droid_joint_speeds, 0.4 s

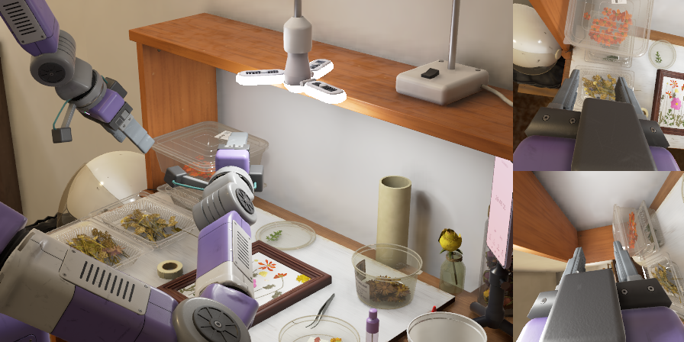R joints 58 105 78 103 23 -10 -55, 607 -13 187, 73 68 -2, -1 -1 -100, 50. L joints -36 41 -48 120 -43 -13 45, 539 192 179, 61 0 -79, 0 -100 0, 62. Torso joints 213. Camera -248 -988 735, 62 67 -41, 73 -68 -2

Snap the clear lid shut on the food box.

done
